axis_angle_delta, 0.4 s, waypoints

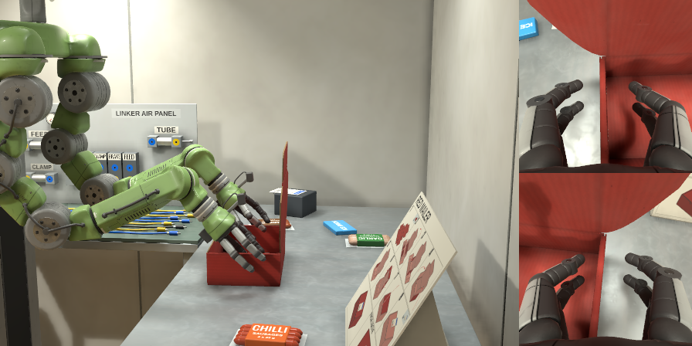R 584 -121 72, 70 -1 -71, 9 -99 10, 57, tips 18 -37 147, 18 36 146, -18 36 146, -18 -42 147. L 576 145 76, 67 -2 -74, -6 -100 -3, 66, tips 18 41 147, 18 -41 147, -18 -42 147, -18 52 147. Base. Camera 702 -1568 531, -7 98 -17, 100 7 -1

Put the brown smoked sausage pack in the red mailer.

right position: -3.7 -1.5 5.4; rotation: 0.36 0.88 -0.31 16.2; gripper: 6.0; thumb: 0.0 -0.1 0.0; index: 0.0 0.2 0.0; middle: 0.0 0.2 0.0; ring: 0.0 0.3 0.0
left position: -0.6 7.0 3.8; rotation: -0.22 0.91 0.36 12.7; gripper: 9.6; thumb: 0.0 1.5 0.0; index: 0.0 -1.6 0.0; middle: 0.0 -1.4 0.0; ring: 0.0 0.5 -0.1
base: 0.0 0.0 0.0
